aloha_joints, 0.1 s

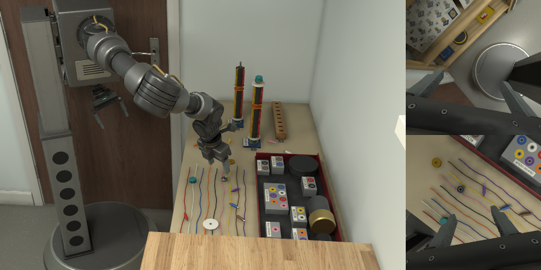R joints 89 81 -123 114 -40 -14 -90, 402 -478 893, 28 14 -95, 43 -90 0, 66. L joints -29 28 -68 136 56 -60 105, 134 105 808, 30 -34 -89, -95 -18 -25, 110. Torso joints 819. Base. Camera -96 -1647 1814, 30 79 -53, 94 -34 1
[-0.505, 0.493, -1.183, 2.378, 0.973, -1.046, 1.840, 1.00, 1.560, 1.408, -2.148, 1.991, -0.699, -0.237, -1.569, 0.60, 0.819, 0.000, 0.000, 0.000]

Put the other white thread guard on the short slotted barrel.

[-0.505, 0.492, -1.183, 2.378, 0.973, -1.046, 1.840, 1.00, 1.495, 1.506, -2.166, 1.902, -0.593, -0.158, -1.743, 0.60, 0.819, 0.000, 0.000, 0.000]
